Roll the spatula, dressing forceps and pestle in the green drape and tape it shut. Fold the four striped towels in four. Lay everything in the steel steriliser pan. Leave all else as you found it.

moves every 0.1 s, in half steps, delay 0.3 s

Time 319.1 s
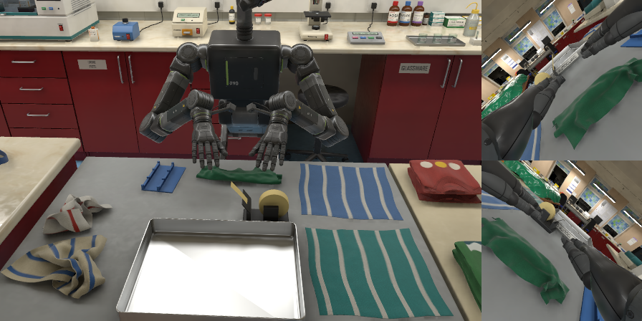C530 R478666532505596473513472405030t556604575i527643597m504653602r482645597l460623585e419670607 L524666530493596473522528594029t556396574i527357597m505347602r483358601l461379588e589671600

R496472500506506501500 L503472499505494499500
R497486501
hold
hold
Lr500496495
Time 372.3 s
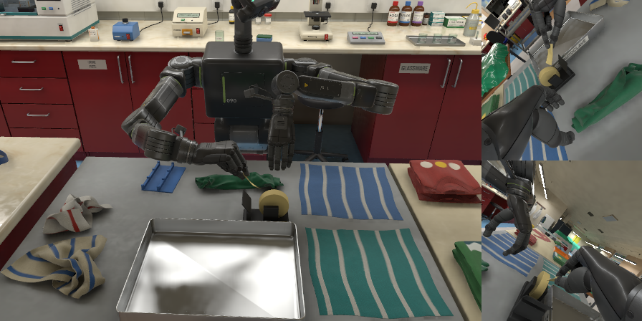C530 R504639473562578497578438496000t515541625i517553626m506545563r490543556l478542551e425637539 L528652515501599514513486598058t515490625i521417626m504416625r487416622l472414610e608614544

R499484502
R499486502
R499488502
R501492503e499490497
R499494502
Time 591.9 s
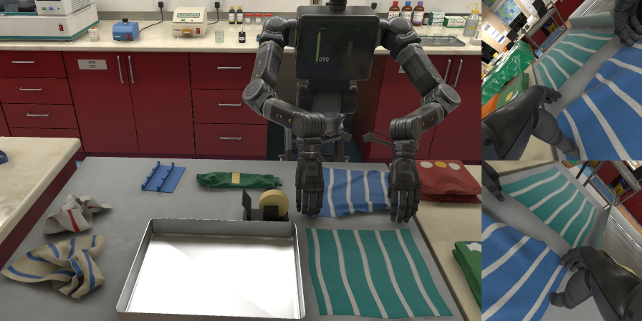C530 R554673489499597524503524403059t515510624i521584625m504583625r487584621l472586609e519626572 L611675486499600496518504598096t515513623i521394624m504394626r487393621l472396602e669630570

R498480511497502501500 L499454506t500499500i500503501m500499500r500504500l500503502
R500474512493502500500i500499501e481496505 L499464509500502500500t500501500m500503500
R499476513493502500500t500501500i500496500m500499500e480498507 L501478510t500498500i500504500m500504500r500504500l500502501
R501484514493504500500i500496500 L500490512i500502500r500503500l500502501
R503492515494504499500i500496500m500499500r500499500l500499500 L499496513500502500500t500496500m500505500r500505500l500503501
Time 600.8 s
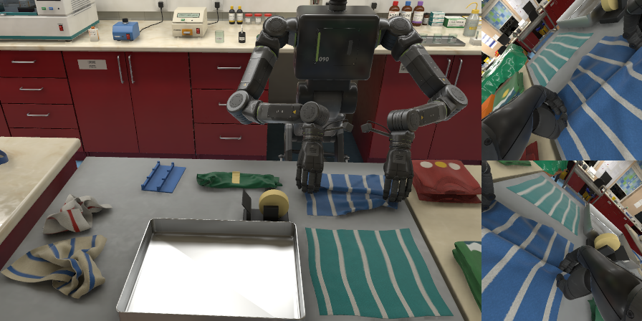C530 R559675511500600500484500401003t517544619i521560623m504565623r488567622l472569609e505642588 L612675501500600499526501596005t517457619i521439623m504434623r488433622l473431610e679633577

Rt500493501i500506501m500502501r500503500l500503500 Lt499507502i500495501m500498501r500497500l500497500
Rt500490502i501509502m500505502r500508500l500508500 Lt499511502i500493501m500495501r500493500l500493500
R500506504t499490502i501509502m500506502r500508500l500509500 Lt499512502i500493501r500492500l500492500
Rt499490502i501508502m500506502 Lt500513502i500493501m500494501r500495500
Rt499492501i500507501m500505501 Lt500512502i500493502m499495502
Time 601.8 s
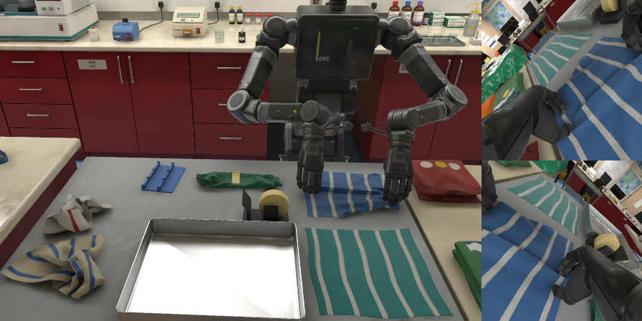C530 R559675511500600500484500401031t515523624i521569626m504570625r488570622l472572609e505642588 L612675501500600499526501596033t515478625i521430625m504430625r488430622l472428610e678633576

Rt502523493i500488497m500493498 L501506503t502479493i499511497m500506498
Rt503524490i499487496m501492498r500498500l500498500 Lt502479492i499512497m501507498r500503500l500503500
R500504504t501515494r500497500l500498500 Lt501488496
Rt501508497i500493498m500497500r500497500l500497500 Lt500494498i500505499m500503500r500503500l500503500
R498504503t500504499i500495499m500499501r500497500l500497500 L502504504t500497500i500505499r500503500l500503500
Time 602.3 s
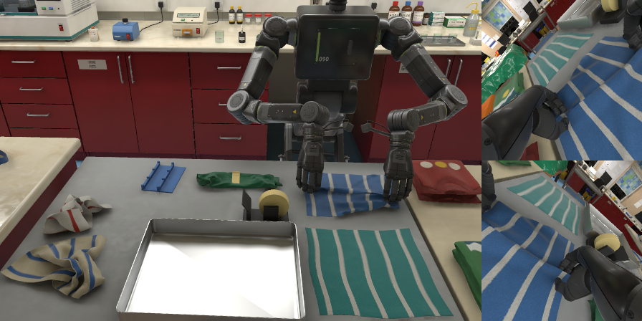C530 R559675511500600500484500401002t517544619i521559623m504563623r488564622l472566609e505642588 L612675501500600499526501596004t517457619i521440623m504436623r488436622l472434610e678633576

Rt500499501i500496500m500500501r500497500l500497500 L502506501t500501501i500503500m500500501r500503500l500503500
R499506502t499496502i500498500 Lt499504502i500502500
Rt499495503i500499501m500501501r500498500l500498500 Lt499505502i500501500m500500501r500502500l500502500
Rt499494502i500501501 Lt499506502i500499501
Rr500498500 Lm500499501
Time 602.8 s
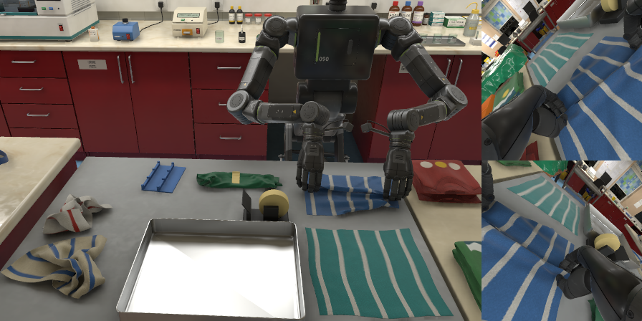C530 R559675511500600500484500401000t516544620i521559624m504561623r488559622l472561609e505642588 L612675501500600499526501596001t517456620i520441624m504439624r488441622l472439610e679633577

Rt500497501l501499500 Lt500505501i501498501r500498500l501498500
Rt500503500i500499500m500499501 L502508504t500505502i501496501m500498501r500499500l501499500
Rt501511497i500495499m500497500 Lt500496499i500501500m500500501r500501500l500501500
Rt502517493i500492497m500496499l500499500 Lt501486496i500505499m500502500
Rt502513495i500493498m500497499r500499500l500498500 L501506503t502480492i500509497m500504498
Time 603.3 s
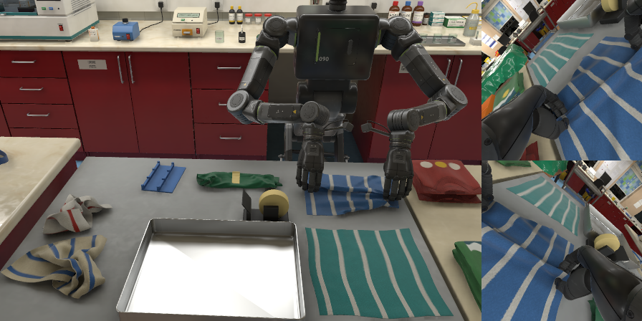C530 R559675511500600500484500401006t515538622i521557624m504560624r488557622l472559609e505642588 L612675501500600499526501597008t515464623i521442624m504440624r488441622l472439610e678633576

R500506504t502518492i499490497m500496499r500498500 Lt503476488i499513495m500506497r500501500l500501500
Rt502520491i499489496m500495499 Lt503477488i499513495m500506498r500501500l500501500
Rt504526486i499485494m500493498l500499500 L501506503t503475486i499515494
Rt504528485i499483493m500492497r500498500l500498500 Lt504473486i499516494m500506498r500501500l500502500
Lt504473485r500502500
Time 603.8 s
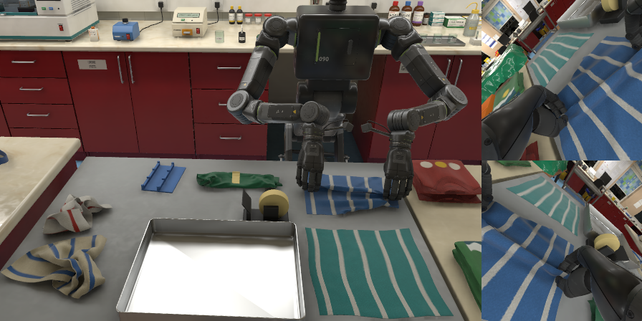C530 R559675511500600500484500401000t516542622i521556624m504557624r488555622l473557609e505642588 L612675501500600499526501597000t516457621i521443624m504443623r488443622l472441610e679633577

Rt505529484i500482493 Li500517493m500507497
Rm501492497r500499500l500499500 Lt504472485i500518493r500502500l501501500
Lt504472485
Rt506530484r500499500l500499500 Ll500501500
Ri503481492r500499500 Lm501506498r500501500
Rm500492496l500499500 Li501519492l500501500
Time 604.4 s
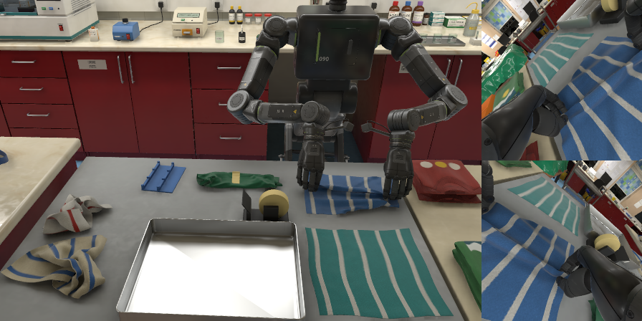C530 R559675511501600500484500401000t513543622i516556624m504556624r488553622l473555609e505642588 L612675501500600499526501596000t516456622i521443624m503445623r488445622l472443610e679633577

Rt505530483m500491496r500499500 Lt505472484m501507497
Rt506529484i494485493r500499500l500499500
Ri493488494r500499500
hold
Ri494487494m500490496
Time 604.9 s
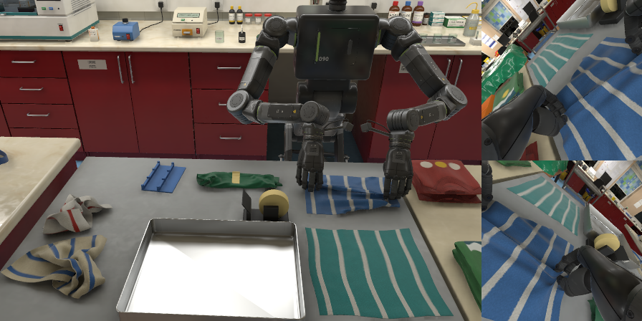C530 R559675511500600500484500401000t513545622i527550623m505556624r488552622l472554609e505642588 L612675501500600499526501596000t515456622i518442624m504445624r488447622l472445610e678633577

Rt507528484i496486493
Ri497485493
Rl500499500
Rr500499500
Ri499484492
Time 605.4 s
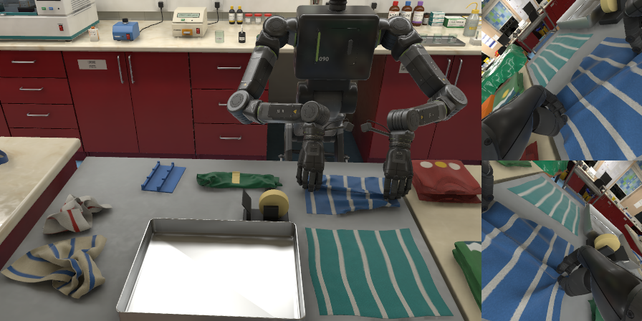C530 R559675511500600500484500401000t512546621i525551624m504557624r488551622l472553609e505642588 L612675501499600499526501596000t515456622i518442624m504445623r488447622l472445610e678633577

hold
hold
hold
hold
R496502502 L504502500
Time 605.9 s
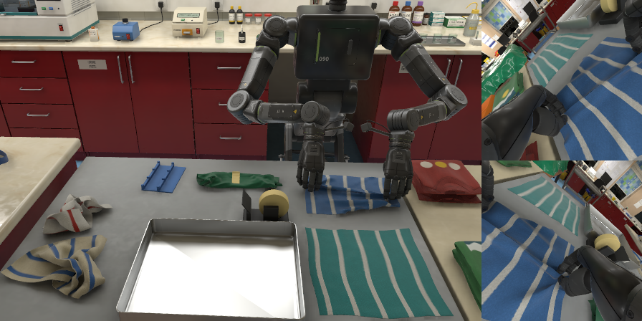C530 R559675511500600500484500401000t511546621i522552624m503557624r488550622l472552609e505642588 L612675501499600499526501596000t515456622i518442624m504445623r488447622l472445610e678633577

R496496502 L504496500
R497486501m501489496 L504488500
R497476498 L502478501
R498464496 L502468501
R498460496 L503462499
R498460492500496500500 L502460497500498500500
R496462486500494500500 L500460496500496500500
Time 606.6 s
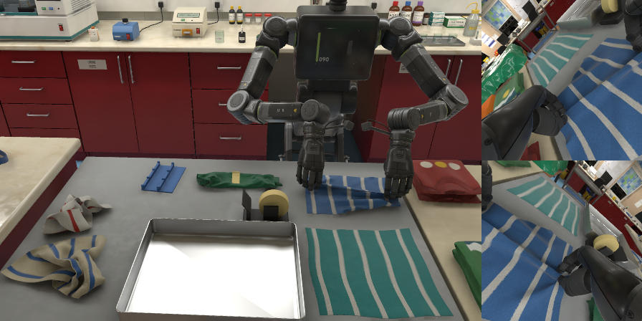C530 R559673511500600500484501401000t511546621i523551624m504557625r488550622l472552609e505641587 L612673501500600499526501596000t515456622i518442624m504445624r488447622l472445610e679632576

R495464481500494500500 L498462492500494500500
R493464475498494499500 L497462489500494500500
R493466473498492499500 L496462486500492500500
R493466473497492501500 L495462488498492499500
R492466474499492502500 L494462490498492499500
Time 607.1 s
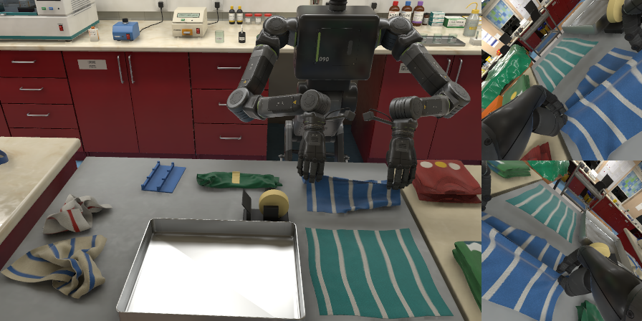C530 R559664508500600500487500401000t511546621i523551624m504557625r488550622l472552609e505637584 L612664500500600499524501597000t515456622i518442624m504445624r488447622l472445610e678629574

R492464477499492502500 L496462491500494500500
R493464484498492499500 L497462494500494500500
R496462491498494499500 L497462498500494500500
R495462497500494500500 L496460502500494500500
R496458500500494500500 L498460503500494500500
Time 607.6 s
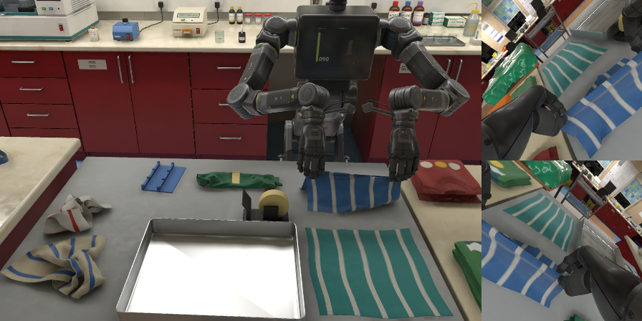C530 R557656501500600500494500400000t511546621i523551624m504557625r488550622l472552609e506632580 L611656496500600499518501598000t515456622i518442625m504445624r488447622l472445610e675626570

R496458502500494500500 L500460504498494499500
R496458502500496500500e492476491 L500462504e497478489
R497462501500496500500 L500464504500496500500
R497468501500496500500 L501470505500496500500
R499474502500496500500 L500478507500496500500
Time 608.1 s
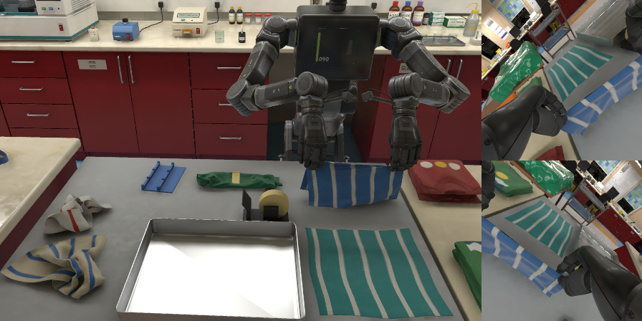C530 R556647500500600499499499400000t511546621i523551624m504557625r488550622l472552609e505628577 L610646496500600499513501599000t515456622i518442625m504445624r488447622l472445610e673622568

R498480503 L500482504
hold
hold
L501498503
hold
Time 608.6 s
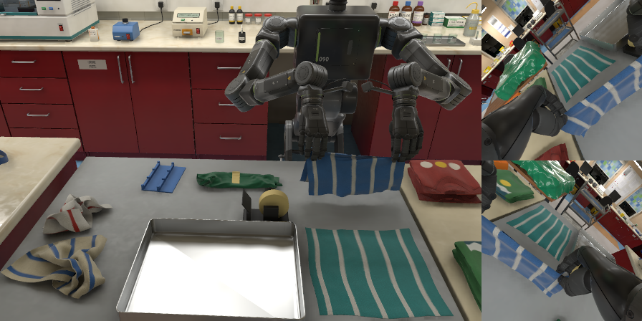C530 R556640500500600499502499400000t511546621i523551624m504557625r488550622l472552609e504624576 L610640497500600499510501599000t515456622i518442625m504445624r488447622l472445610e673619566

hold
hold
hold
hold
hold
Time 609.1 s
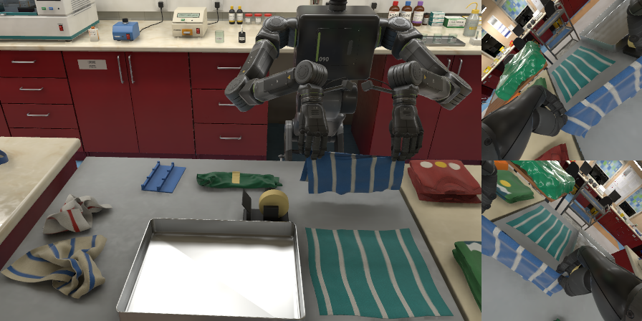C530 R556640500500600499502499400000t511546621i523551624m504557625r488550622l472552609e504624576 L610640497500600499510501599000t515456622i518442625m504445624r488447622l472445610e673618566

hold
hold
R499496502
hold
hold
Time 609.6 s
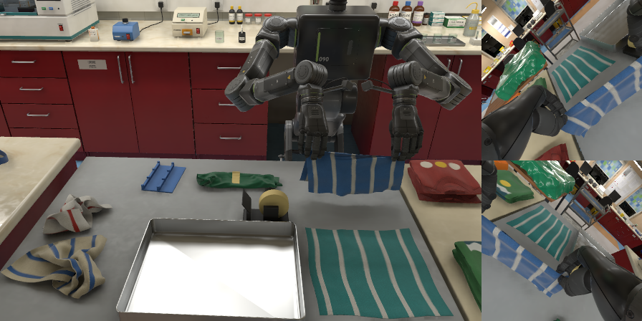C530 R556640500500600499502499400000t511546621i523551624m504557625r488550622l472552609e504624576 L610640497500600499510501599000t515456622i518442625m504445624r488447622l472445610e673618566

hold
hold
hold
hold
R499498509 L501498510
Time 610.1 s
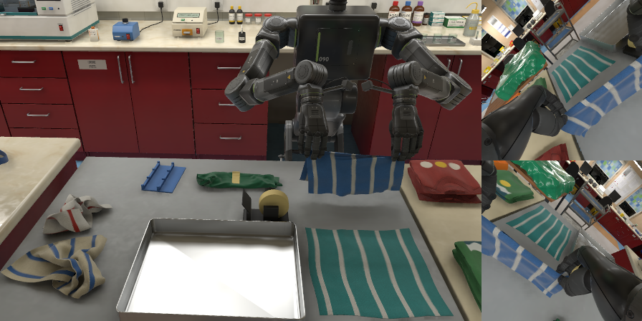C530 R556640500500600499502499400000t511546621i523551624m504557625r488550622l472552609e504624576 L610640497500600499510501599000t515456622i518442625m504445624r488447622l472445610e673618566

R499498518 L502498517
R498498527 L500498528
R496498535 L498498536
R497498545 L497496545
R497498554 L497496554
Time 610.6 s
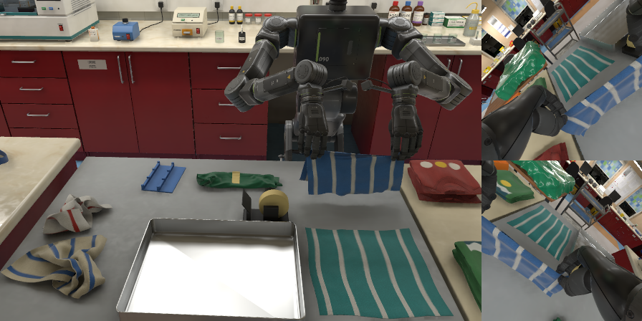C530 R556640501500600499502499400000t511546621i523551624m504557625r488550622l472552609e504624576 L610640498500600499510501599000t515456622i518442625m504445624r488447622l472445610e673619567

R497498558 L497498558503500499500
R497498558 L497498558
R495498557 L498498556
R497498558 L497498558
R498498556 L497498558e512504507
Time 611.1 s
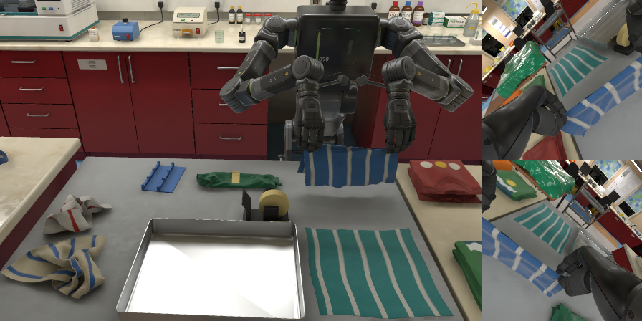C530 R555640513500600499502499400000t511546621i523551624m504557625r488550622l472552609e498628581 L609640511500600499510501599000t515456622i518442625m504445624r488447622l472445610e677622569

R498498556 L498498556
R497498549 L497498549
R497498542 L497498542
R498500531 L497498533
R500498523 L499500525
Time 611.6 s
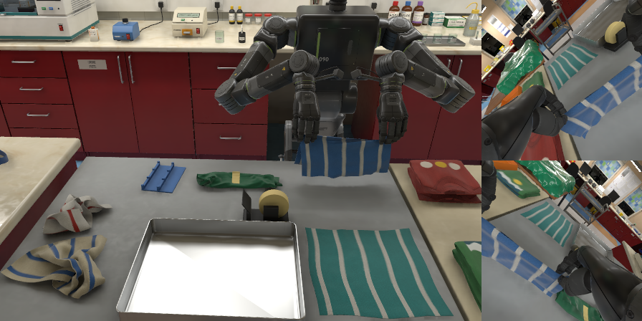C530 R554640525500600499502499400000t511546621i523551624m504557625r488550622l472552609e495630585 L608640523500600499510501599000t515456622i518442625m504445624r488447622l472445610e679623571

R499498513 L499498513502500501500
hold
hold
hold
hold
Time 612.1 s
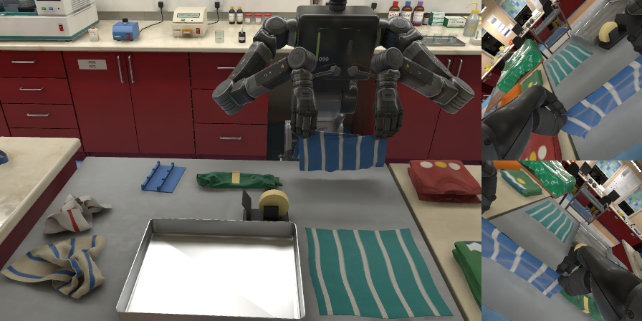C530 R554640532500600499502499400000t511546621i523551624m504557625r488550622l472552609e493632587 L607640530500600500510500599000t515456622i518442625m504445624r488447622l472445610e680625572

L501498503
R501496503 L502496504
hold
hold
hold
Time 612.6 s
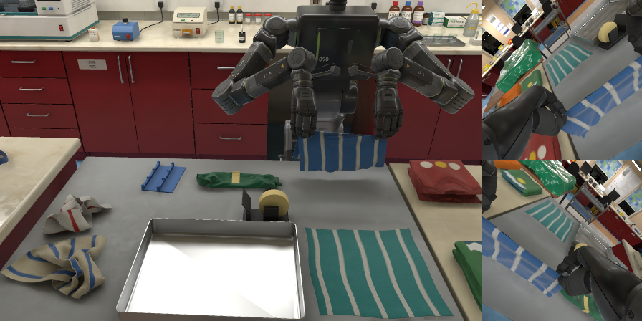C530 R554640532500600499502499400000t511546621i523551624m504557625r488550622l472552609e493632587 L607640530500600500510500599000t515456622i518442625m504445624r488447622l472445610e680625572

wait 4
R499498509 L499500509
R500500516 L500500516
R502502524 L500502523
R503504527 L502504524
R504506525502500501500e492500507 L502508524
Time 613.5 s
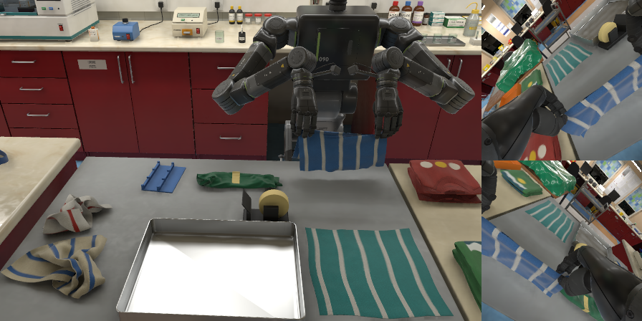C530 R554640533500600499502499400000t511546621i523551624m504557625r488550622l472552609e493632587 L607640531500600500510500599000t515456622i518442625m504445624r488447622l472445610e680625572

R501510522e493500508 L502512520501500498500i502520492
R501514510506500501500 L501518510505500499500
R501522498510500499500 L499522497510500499500l500501500
R500526488513500498500 L498526487512500500500i493519492r500501500
R500530484512498500500 L498530483512500500500m501506498
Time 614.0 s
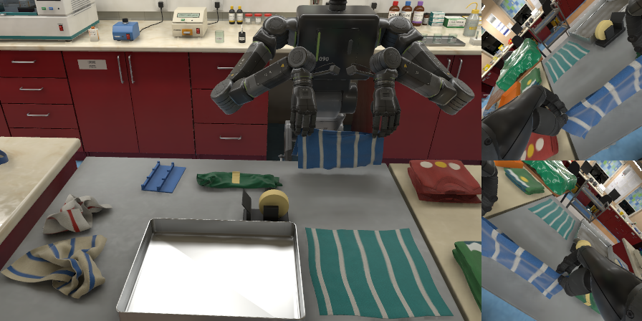C530 R554642538500600501502501400000t511546621i523551624m504557625r488550622l472552609e491633589 L608642536500600501510499599000t518453621i527442625m504446623r488447622l472445610e681627574

R501530482512498500500 L499530481512500500500t502475486
R499528481512500500500 L501528482512500500500i494520491
R498524483512502500500 L499524481512500500500i495521491r500501500l500501500
R499524481513500498500 L499524481512500500500i496523490m501507497
R500524479513500498500 L499522481512500500500t502475485
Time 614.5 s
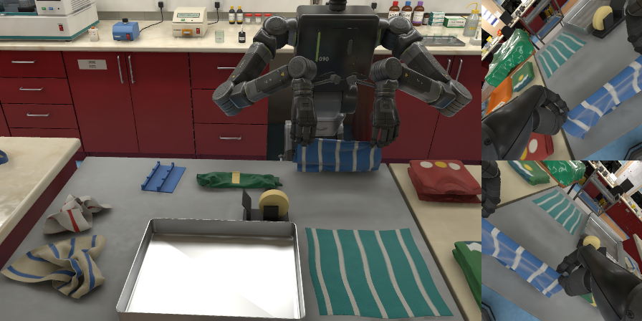C530 R554649535500599511502511401000t511546621i523551624m504557625r488550622l472552609e493634589 L607649532501599511510489599000t517451620i525441626m504446623r488448622l472446610e680628574

R499522478513500498500 L500522479512500500500i490519491m500508496r500501500
R499522478512500500500 L499522478513500498500i490519492
R499522478512500500500 L499520478513500501500i493521491l500501500
R499520478512500500500 L499520478513500501500i496523490
R500520479513500498500 L500520479512500500500
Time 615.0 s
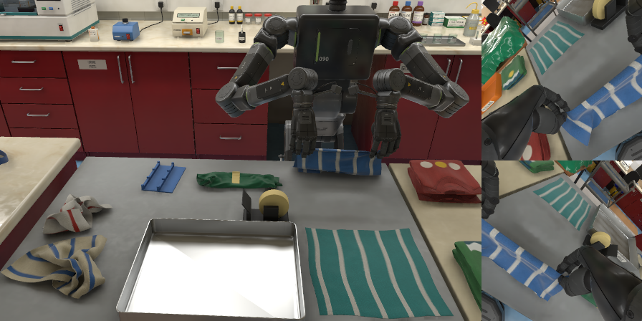C530 R554655530501598522502522402000t511546621i523551624m504557625r488550622l472552609e495635588 L607655528501598521510479597000t516450620i524441626m504446624r488449622l472447610e677629573

R500518479513500501500 L500518479513500498500i491520491
R499518481513500501500 L499518481513500498500
R498518480512500500500 L499518478512500500500
R498518480513500498500 L499518478512500500500
R499516478512500500500 L500516479512500500500
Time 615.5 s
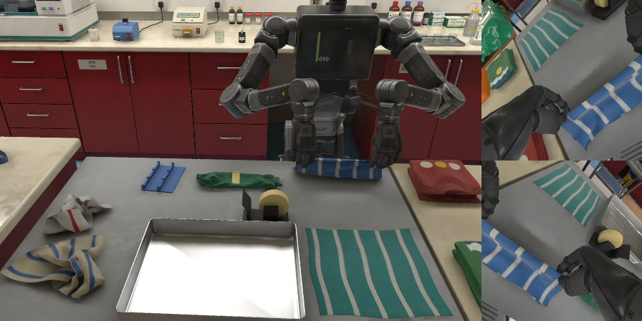C530 R554661525501594533502533406000t511546621i523552624m504557625r488550622l472552609e499634585 L607661522502594533510467594000t517450620i527442626m504445624r488449622l472448610e673629572

R500514479512500500500 L500514479512500500500
R500516479512500500500 L500516479512500500500
R499516478512500500500 L499516478513500498500
R500514477513500501500 L499514478513500498500
R500514477514500499500 L500514477512500500500
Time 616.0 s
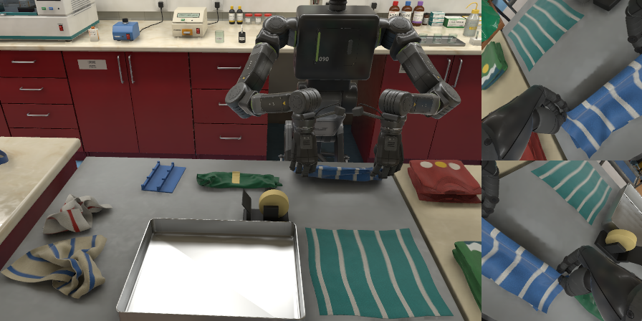C530 R554665520502590543503543410000t511546621i523552624m504557625r488550622l472552609e504632581 L607665517502590543510457590000t517450620i526442626m504446624r488449622l472448610e668628569

R499514474513500498500 L501514475513500501500
R499514474512500500500 L499514474512500500500
R498512476509500501500 L499510474510500499500
R499510478507500500500 L499510478507500500500
R497506485505500499500 L500506484507500500500
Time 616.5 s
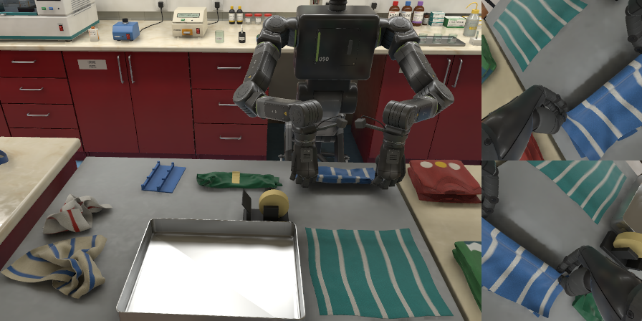C530 R553669514502584554503554416000t511546621i523552624m504558625r488550622l472552609e511629576 L607669511503584553510447584000t517450620i526442626m504445624r488449622l472448610e661625566

R502502489504500500500 L501504491
R500500496 L500500496
hold
hold
hold
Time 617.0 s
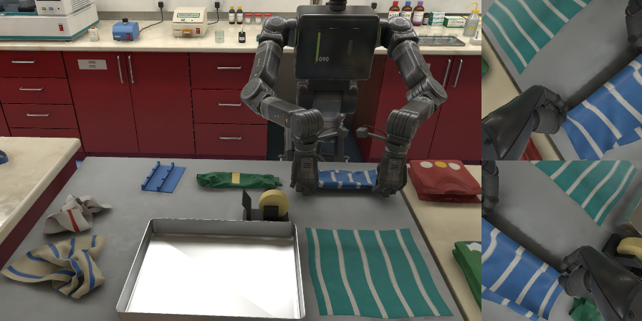C530 R553672509502581559503559419000t511546621i523552624m504558626r488550622l472552609e518625572 L606672507503581559510441580000t517450620i526442626m504445624r488449622l472448610e653622563

hold
Rt508525487i497486493m501489495l500501500 Lt502479488i493520491m501507497l500499500
Rt506512495i498493497m501493497r500503500l500503500 Lt500492496i494513495m501504499r500497500l500497500
R499496502t505494502i499503500m500499499r500508500l500505500 Lt500509503i497503498m501498501r500493500l499492500
Rt505488503i500506501m500501499l500507500 L501496503t499515504i500501499m501496501r500492500l500495500
Rt506487503i500507501r500506500l500506500 Lt498516504m500495501l500495500
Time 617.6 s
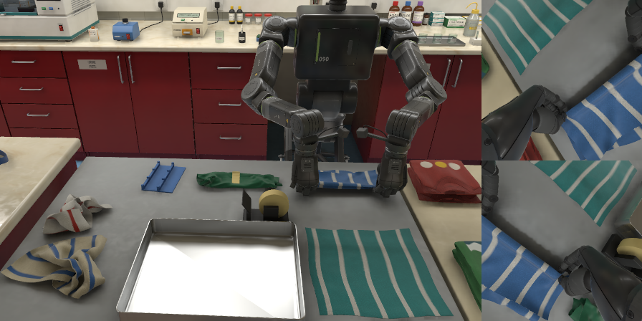C530 R553672509502581559503559419000t510547621i521552624m504558626r488550622l472552609e518625571 L606672507503581558510442581000t516450620i521441626m503446624r488449622l472447610e653621563

R501496503t503491502l500504500 Lt499511503l501497500
Rt500495501i500503501m500503501r500504500l500504500 Lt500506501i500498500m500497500r500497500l501496500
Rt499498500i500502500 Lt500502500i500498500
L499496502t500500499
hold
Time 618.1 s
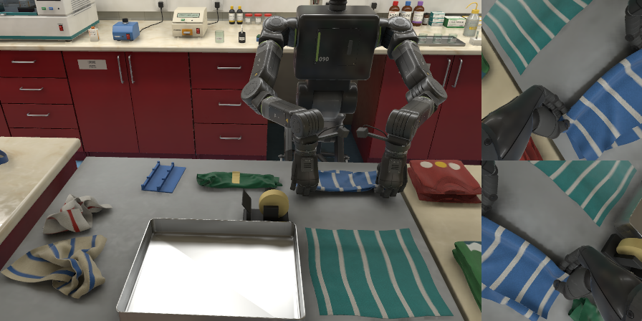C530 R553671509502581559503559419011t516533624i521560625m504559625r488559622l472561609e518625571 L606671507503581558510442581011t515467625i521441625m504440625r488441622l472439610e653621563

R500496500t500498500i500502500m500503500r500502500l500503500 L500496500t500502500i500497500m500498500r500497500l500497500
R500494500496500500500i500502500 L502494501496500500500
R501492498491502499500t500496500i500504500m500504500r500504500l500505500 L501494498493500500500t500504500i500495500m500495500r500495500l500495500
R500494500491502499500 L501494498490500501500r500497500
R500494500491500499500t500495500i500505500m500504500r500505500l500504500 L501494498490500501500t500504500i500496500m500496500r500496500l500496500
R499494497491500499500l500503500 L500494500492498502500t500504500i500497500m500497500r500497500l500497500
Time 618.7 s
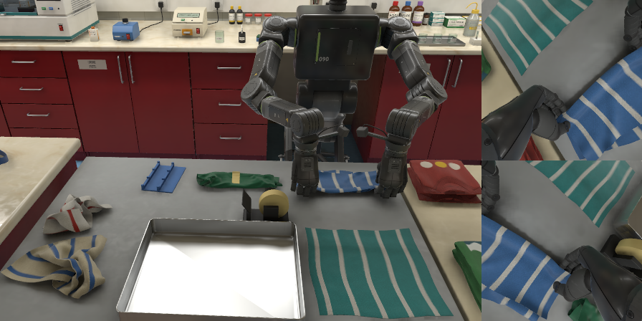C530 R553671509502582557503557418018t515531624i521563625m504564626r488563622l472566609e518625571 L606671506503582557510443582018t515469624i521437625m504437625r488436622l473434610e653621563

R500492496490500501500t500496500i500504500m500504500r500504500l500504500 L499492497490498501500t500504500i500496500m500496500r500496500l500496500
R500490496487500502500 L500490496488500500500e514498499
R500488496486500501500t500497500i500502500m500503500r500502500l500503500 L501488494486500501500t500503500i500497500m500497500r500497500l500497500
R500488493484500500500 L500488493486500501500m500499500
R499488490484500500500t500497500i500503500m500502500r500503500l500502500 L500488493486500501500t501503500i500498500m500498500r500498500l500498500
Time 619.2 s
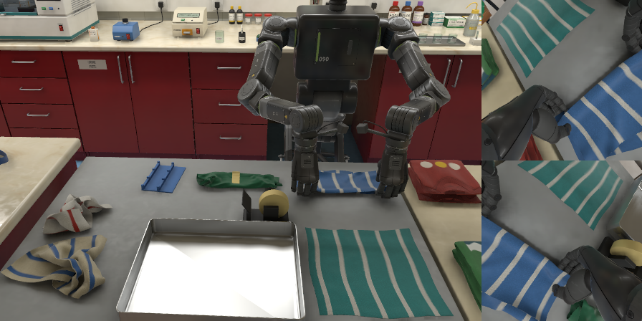C530 R553670507502586551502551414030t515525624i521569625m504569626r488570622l472572609e515626573 L606670505502587550510450586030t515475624i521431625m504431625r488430622l473428610e656623564

R500488493486500501500i500502500r500502500 L500490493484500500500
R500486496486500501500i500502500m500502500r500502500 L500488496486500501500t500502500i500499500m500498500r500499500l500498500
R500482500488498500500 L500486500490500501500t500501500i500499500r500499500
R501474503486494501500t501499500i500501500r500501500l501501500 L502482501491500499500t500501500i500499500r500499500
R501466505483490502500e474496508 L501476503489500498500i500499500
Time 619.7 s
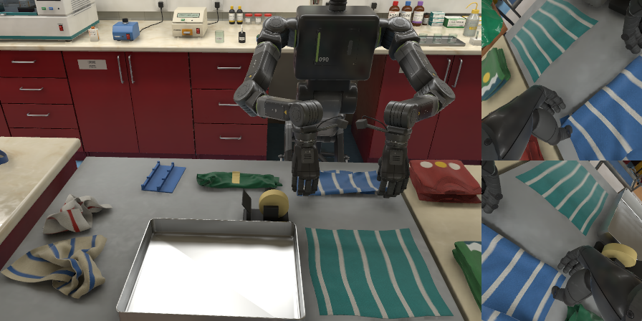C530 R553668505502592539502539408036t514521624i521572625m504572626r488573622l472575609e512628575 L606668502502592539510461592036t515479624i521428625m504428625r488427622l473425610e660623565

R500462507478486501500t500498500i500501500m500501500r500501500l500502500 L501470505487502499500t500502500i500498500m500499500r500498500l500499500
R499464509475484499500i500501500r500501500 L502464508483502502500
R502472513476478498500i500501500m500502500r500501500l500502500 L505466507481502501500t500502500i500498500m500498500r500498500l500498500
R508482514481472496500r500501500 L502468508479500500500
R512492516489466496500t500499500i500501500r500501500 L506472510481500501500t500502500i500498500m500498500r500498500l500497500
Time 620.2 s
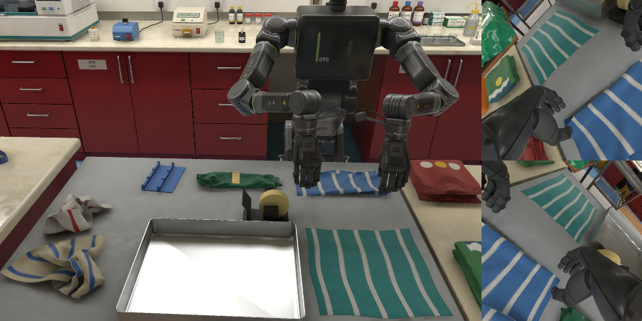C530 R553661504499597525509525404039t515520624i521574625m503574626r487574622l473576609e506628577 L606663502502596529510470595039t515480624i521426625m504426625r487425622l473424610e664623565

R516496516493464496500 L509476517486502501500m500498500
R524496518493464496500t500499500i500501500r500501500l500501500 L516478525487502502500t500503500i500498500m500497500r500497500l500497500
R527496520491464495500 L521478535487502502500r500498500
R531496522491464495500 L528480544487502502500t500503500i500498500m500498500r500498500l500498499
R531496522491464495500 L531482550487502502500i500498500
